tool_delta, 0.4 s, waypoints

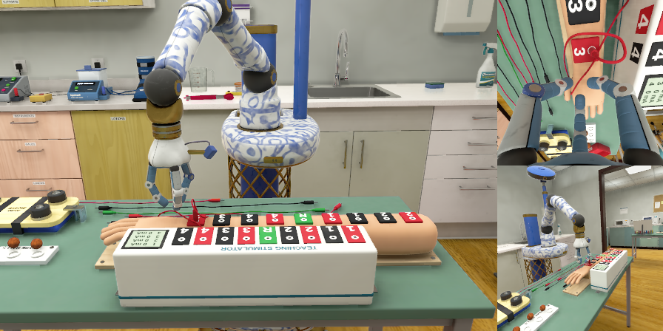R -173 363 781, 1 100 0, -58 0 -81, 26, tips 0 -21 146, 18 10 146, -18 10 146. Base. Camera 1297, -1 34 94, 100 2 0

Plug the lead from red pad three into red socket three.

R501501522500500500501t500499500i501500500m499500500 B500500500
